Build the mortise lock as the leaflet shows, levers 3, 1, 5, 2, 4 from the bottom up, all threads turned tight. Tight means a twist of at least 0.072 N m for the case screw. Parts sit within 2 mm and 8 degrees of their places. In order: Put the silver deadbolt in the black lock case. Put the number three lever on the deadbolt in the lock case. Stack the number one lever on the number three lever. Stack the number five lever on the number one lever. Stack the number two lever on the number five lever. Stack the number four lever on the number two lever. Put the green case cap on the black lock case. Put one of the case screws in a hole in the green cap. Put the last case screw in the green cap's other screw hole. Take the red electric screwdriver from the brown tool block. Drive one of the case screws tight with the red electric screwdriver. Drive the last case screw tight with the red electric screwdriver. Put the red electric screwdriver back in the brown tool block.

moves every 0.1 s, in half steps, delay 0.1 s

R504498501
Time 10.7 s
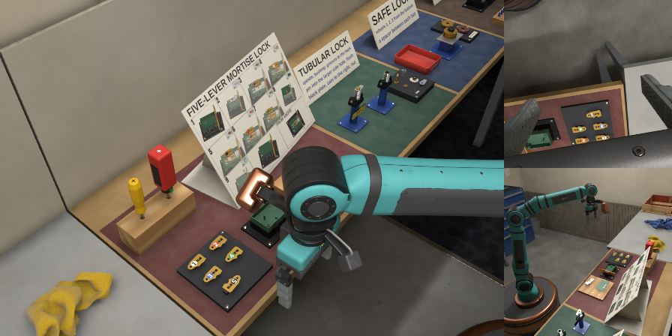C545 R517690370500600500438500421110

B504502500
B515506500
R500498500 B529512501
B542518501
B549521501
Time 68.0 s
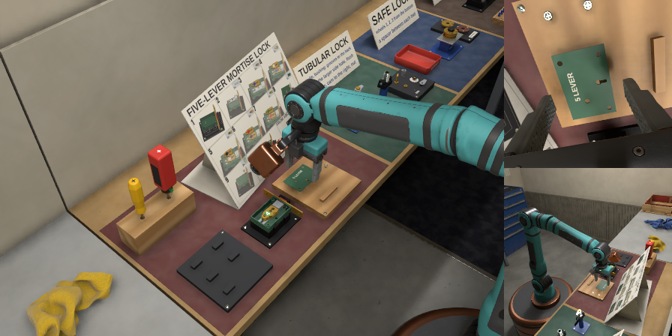C545 R526744487500600500575500434074

R500526500500498498500
R500522500
R500514500
R500508498
hold
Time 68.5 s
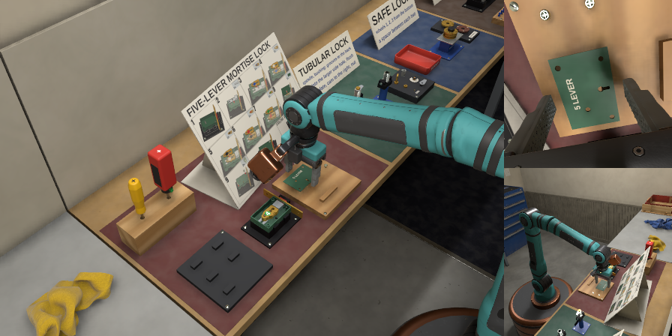C545 R525749488501600500576499435074

hold
hold
R502498500500500502478
hold
hold
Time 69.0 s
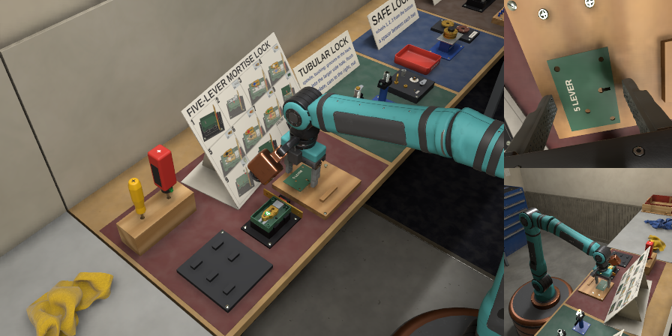C545 R525749488500600500576500435057

hold
R500490498
R500476498500500500494
R501458496
R499444494
R491446482
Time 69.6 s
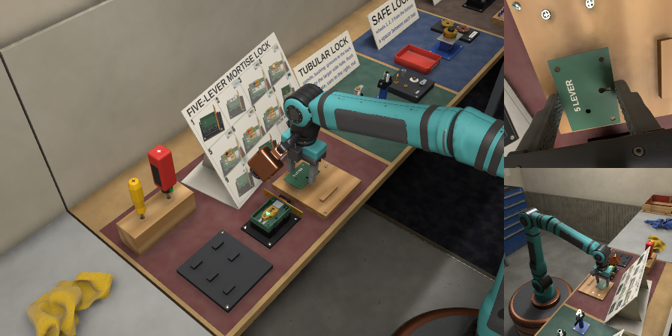C545 R525745487500600500576500435057

R480456464
R466472441
R451486420
R441494405
R437500396500500500500
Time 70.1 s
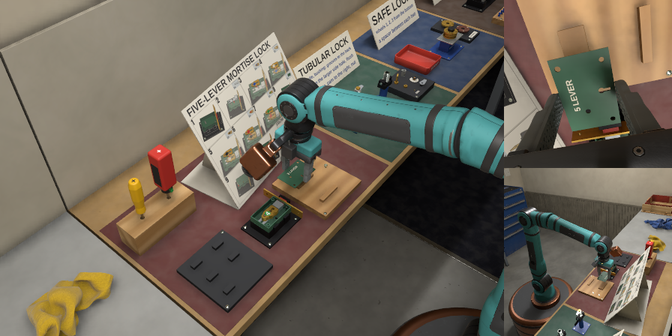C545 R518738476500600500576500435057

R439502398
R441504405
R453508423
R467512446
R483512469
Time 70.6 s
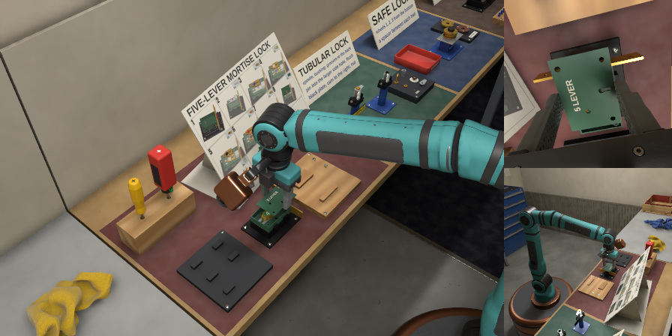C545 R507739457501600500576500435057

R494508487
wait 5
R502496500
hold
hold
hold
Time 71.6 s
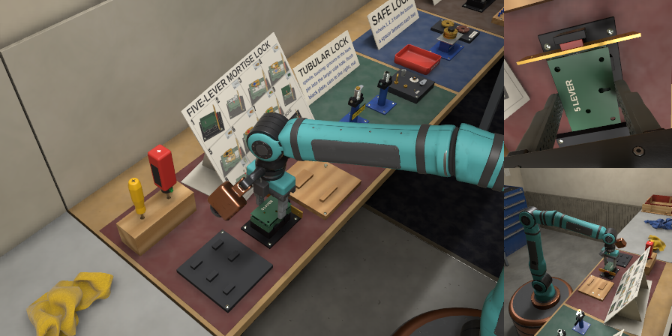C545 R504741453500600500576500435057

R502500500
R502504498
R500506498
R500506498
R500506500
R502506500
